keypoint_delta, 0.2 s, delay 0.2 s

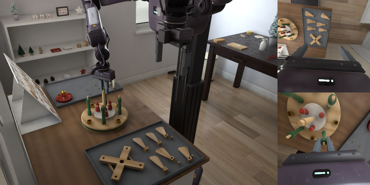R -167 620 1092, 1 100 1, -90 1 44, 19. L 105 293 687, 0 100 0, 56 0 -83, 110. Base. Camera 747, 1 50 87, 100 -2 0

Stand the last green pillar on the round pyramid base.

R500510501483499507516499491 L500500500 B500500500
